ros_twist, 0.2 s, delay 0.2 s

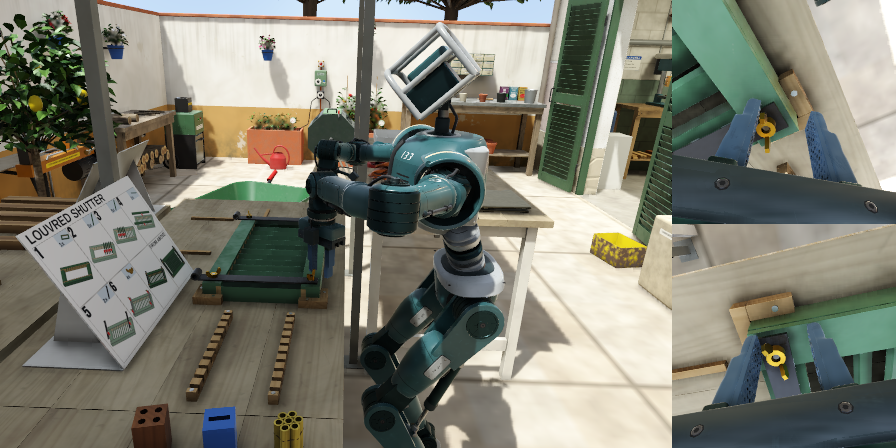R 336 -187 78, 1 0 -100, -3 100 0, 41. L 329 234 79, 0 0 -100, -76 65 0, 41. Base. Camera 272 1274 569, 2 -94 -34, -100 -3 3

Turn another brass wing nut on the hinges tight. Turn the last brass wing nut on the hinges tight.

right_twist: {linear: {x: 0.068, y: 0.051, z: 0.002}, angular: {x: 0.00, y: 0.00, z: 0.00}}
right_gripper: {position: 0.041}
left_twist: {linear: {x: 0.006, y: 0.086, z: -0.004}, angular: {x: 0.00, y: 0.00, z: 0.00}}
left_gripper: {position: 0.041}
cmd_vel: {linear: {x: 0.000, y: 0.000}, angular: {z: 0.00}}
